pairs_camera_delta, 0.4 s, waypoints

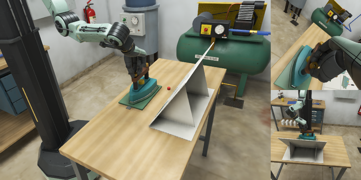R -3 -84 971, 7 84 53, 50 -49 71, 16, tips 19 38 148, 31 73 149, 7 72 148, -13 49 72. Base. Camera 1433, -7 -84 -54

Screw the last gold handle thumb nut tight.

position x=+0 y=-1 z=+1 rotation rx=+2.9 ry=+33.2 rz=+21.2 grip=-15 thumb thumb_x=+4 thumb_y=+24 thumb_z=-9 index index_x=-2 index_y=-12 index_z=-4 middle middle_x=+0 middle_y=-8 middle_z=-4 ring ring_x=+0 ring_y=+2 ring_z=-4 | base forward=+0 left=+0 turn_left=+0.0
